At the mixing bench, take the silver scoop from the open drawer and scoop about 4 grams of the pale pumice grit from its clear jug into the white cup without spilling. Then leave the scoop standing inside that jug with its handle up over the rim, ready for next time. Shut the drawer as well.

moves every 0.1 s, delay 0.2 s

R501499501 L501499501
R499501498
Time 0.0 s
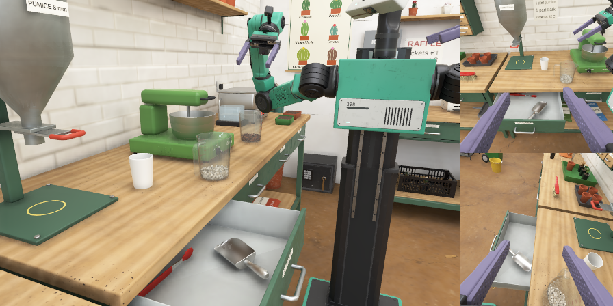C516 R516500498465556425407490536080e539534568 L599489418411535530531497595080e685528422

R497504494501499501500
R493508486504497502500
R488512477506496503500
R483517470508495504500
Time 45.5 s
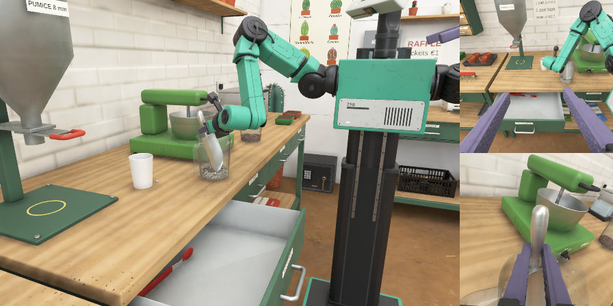C516 R477555521457531584584480551016e516479517 L599489418411535530531497595080e685528422

hold
hold
hold
hold
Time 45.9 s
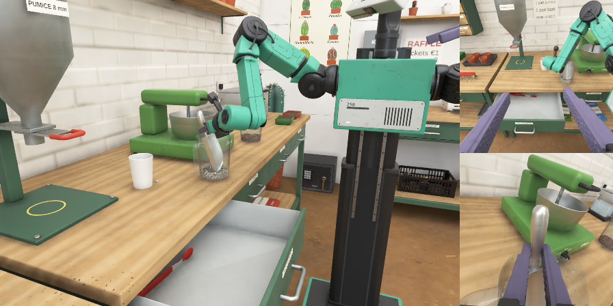C516 R477555521457531584584480551016e516479517 L599489418411535530531497595080e685528422

hold
hold
hold
hold
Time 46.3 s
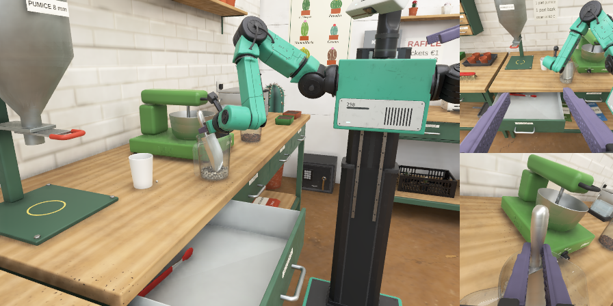C516 R477555521457531584584480551016e516479517 L599489418411535530531497595080e685528422

hold
R501500501500500500518
hold
hold
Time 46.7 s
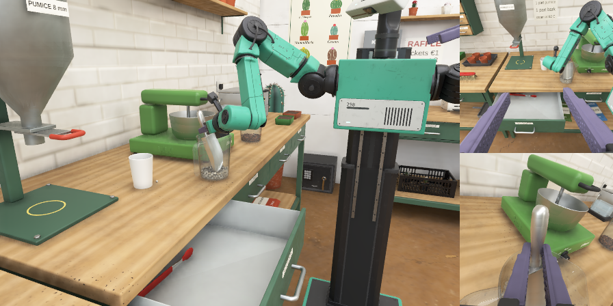C516 R477555521457531584584480551016e516479517 L599489418411535530531497595080e685528422

hold
R501499500
R503498498
R505496494
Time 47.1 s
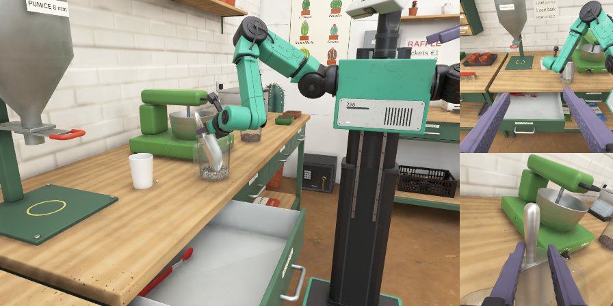C516 R477555521457531584584480551034e516479517 L599489418411535530531497595080e685528422

R507494488
R510492483499499500500
R512490479498497500500
R512488476496495500497
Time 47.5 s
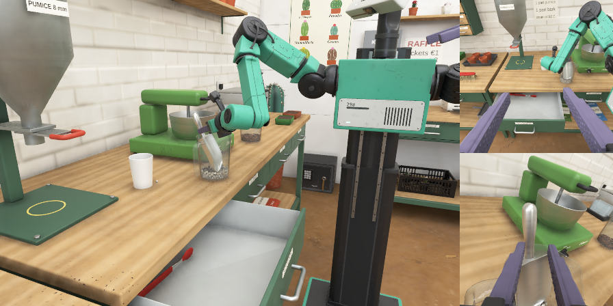C516 R479553515456532584584480551034e516479516 L599489418411535530531497595080e685528422

R512486473494492499500
R513486471493489499500
R512488469493487499496
R511492467493486498492
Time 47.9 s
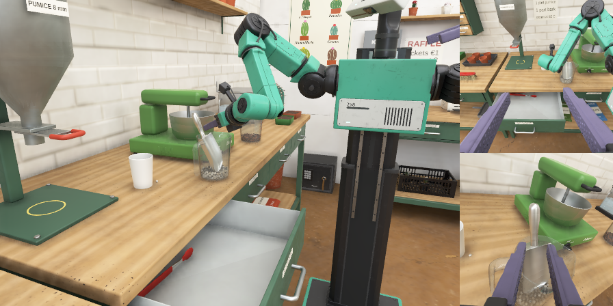C516 R484548504448538577578484561031e517477515 L599489418411535530531497595080e685528422

R511495465494485497500
R511496464495484498496
R511497464495484498500
R511497464495484497496
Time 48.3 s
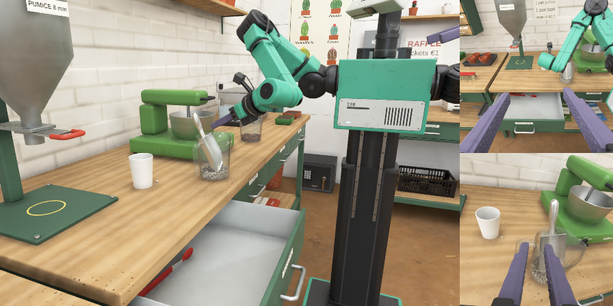C516 R490544487432547557559489580019e519474514 L599489418411535530531497595080e685528422

R512497464495484497500
R512497464495484498497
R512497464495484498500
R512497465495484497500
